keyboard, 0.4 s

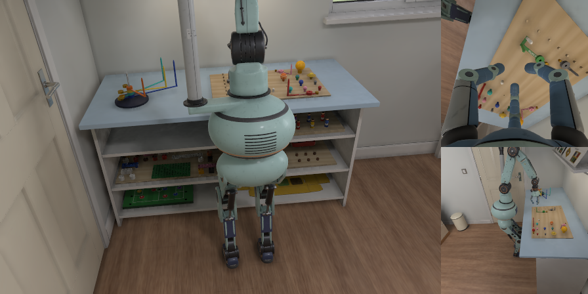R 91 591 1615, -1 100 0, -13 0 99, 41, tips 0 -28 146, 25 14 147, -24 15 146. Base. Camera 1536, -3 54 84, 100 5 0

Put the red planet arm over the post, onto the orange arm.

> d114 f16 s3 e1
